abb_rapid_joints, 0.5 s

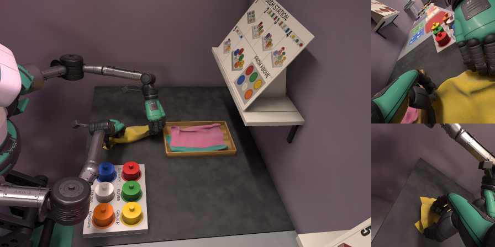R joints 96 9 -95 97 -111 41 -162, 421 216 810, 3 14 -99, 23 96 14, 47, tips 14 15 125, 21 76 126, 4 77 125, -13 76 122, -28 77 109. L joints 83 57 -68 79 110 -71 -61, 587 260 822, 1 -1 -100, -25 97 -1, 0, tips 14 -45 122, 21 -56 126, 4 -56 124, -13 -52 122, -27 -54 109. Torso joints 157. Base. Camera 545 -733 1694, 14 76 -64, 99 -11 10
T_ROB_R: MoveAbsJ [96.0,9.5,-95.1,97.2,-111.0,40.8,-162.0], vmax, fine, tool0;
T_ROB_R: g_MoveTo 46.8;
T_ROB_R: Set_thumb [14.3,14.5,125.0];
T_ROB_R: Set_index [21.3,76.0,125.6];
T_ROB_R: Set_middle [3.9,76.5,125.3];
T_ROB_R: Set_ring [-12.7,75.6,122.1];
T_ROB_R: Set_little [-27.7,76.9,109.4];
T_ROB_L: MoveAbsJ [83.3,56.7,-68.5,78.7,110.3,-71.0,-60.7], vmax, fine, tool0;
T_ROB_L: g_MoveTo 0.0;
T_ROB_L: Set_thumb [14.3,-45.1,121.7];
T_ROB_L: Set_index [20.7,-56.4,125.6];
T_ROB_L: Set_middle [4.2,-56.0,124.2];
T_ROB_L: Set_ring [-12.7,-51.6,121.5];
T_ROB_L: Set_little [-27.2,-53.6,109.3];
Set_torso [157.3];
Set_base [0.0,0.0,0.0];

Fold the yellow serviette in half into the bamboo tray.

T_ROB_R: MoveAbsJ [99.7,-4.2,-93.6,80.2,-97.7,52.0,-172.0], vmax, fine, tool0;
T_ROB_R: g_MoveTo 38.6;
T_ROB_R: Set_thumb [14.5,19.5,123.9];
T_ROB_R: Set_index [20.8,73.7,125.1];
T_ROB_R: Set_middle [4.0,73.5,124.8];
T_ROB_R: Set_ring [-12.7,74.2,121.8];
T_ROB_R: Set_little [-27.8,76.5,109.5];
T_ROB_L: MoveAbsJ [83.8,55.3,-68.2,75.1,110.5,-72.4,-62.6], vmax, fine, tool0;
T_ROB_L: Set_thumb [17.1,-58.7,115.8];
T_ROB_L: Set_index [20.6,-43.5,120.6];
T_ROB_L: Set_middle [4.7,-53.1,122.3];
T_ROB_L: Set_ring [-12.7,-52.2,121.5];
T_ROB_L: Set_little [-27.1,-53.6,109.3];
Set_base [0.0,0.1,0.0];
